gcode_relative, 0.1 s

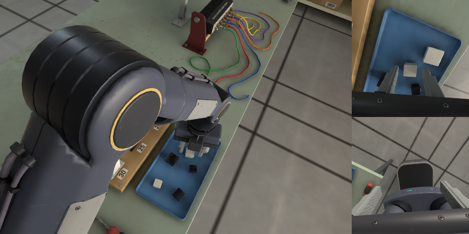R 375 41 359, 0 0 -100, 0 -100 0, 110. L 382 547 33, 1 0 -100, 96 -27 1, 44. Camera 241 248 626, 15 56 -81, 99 -9 12

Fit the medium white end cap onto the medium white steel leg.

T2 G91 G1 X0.1 Y-0.3 Z-0.8 A0.0 B0.0 C0.0 S35.3
